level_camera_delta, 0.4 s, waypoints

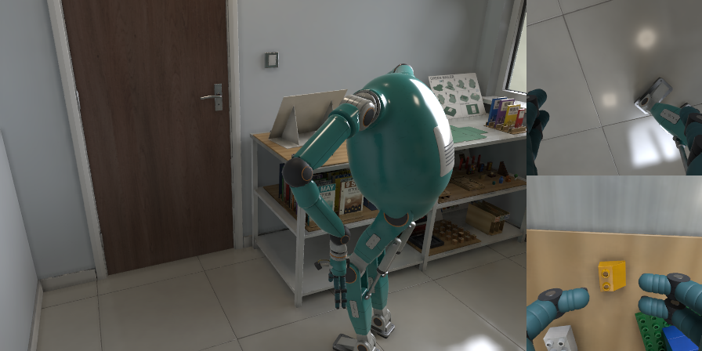R 669 647 2371, 1 100 -1, 47 -2 -88, 42, tips 0 -31 129, 12 29 130, -12 29 130. L 261 959 1242, 0 100 1, -8 -1 100, 126, tips 0 75 145, 12 -74 147, -12 -74 147. Base. Camera 1480, 0 38 93, 100 0 0

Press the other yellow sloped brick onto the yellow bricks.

R500508500500500500501t500500500i500500500m500500500 L500500500501500500500 B500499500
